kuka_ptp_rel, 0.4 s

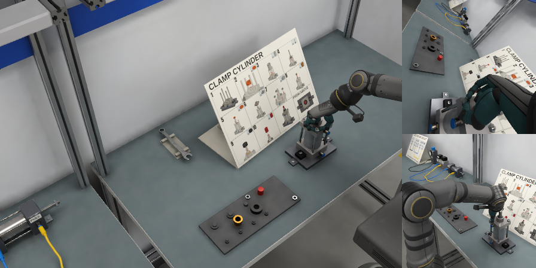R joints 27 -6 30 118 39 44 -64, 433 108 137, 0 0 -100, 71 70 0, 3, tips 14 27 90, 17 48 92, 6 37 60. Torso joints 511. Base. Camera -191 990 1220, 56 -40 -72, -61 -79 -3

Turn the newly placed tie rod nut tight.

GRIP(7.4)
SET_thumb({thumb_x 0.6, thumb_y -8.1, thumb_z 1.0})
SET_index({index_x -1.7, index_y 10.1, index_z 1.9})
